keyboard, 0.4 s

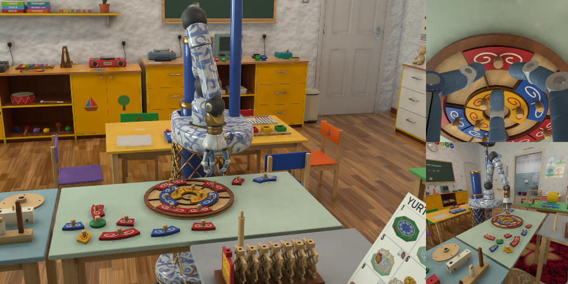R 13 654 1677, 1 100 -1, 26 -1 -97, 32, tips 0 -24 147, 21 12 147, -21 12 146. Base. Camera 1480, 0 31 95, 100 -1 0

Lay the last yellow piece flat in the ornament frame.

B -1 -31 0.0
